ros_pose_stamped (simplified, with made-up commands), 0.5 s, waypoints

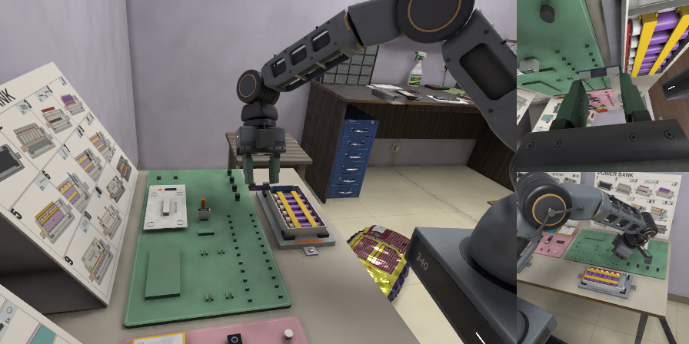R 478 -198 890, -8 52 -85, -99 -15 -1, 42. Base. Camera 555 385 1192, -10 -89 -44, -99 7 9
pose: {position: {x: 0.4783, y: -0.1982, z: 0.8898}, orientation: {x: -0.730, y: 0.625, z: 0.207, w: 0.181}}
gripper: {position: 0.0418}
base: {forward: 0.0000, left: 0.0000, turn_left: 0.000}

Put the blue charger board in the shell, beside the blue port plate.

pose: {position: {x: 0.4155, y: -0.2499, z: 0.8715}, orientation: {x: -0.731, y: 0.625, z: 0.209, w: 0.178}}
gripper: {position: 0.0318}
base: {forward: 0.0001, left: 0.0000, turn_left: 0.000}
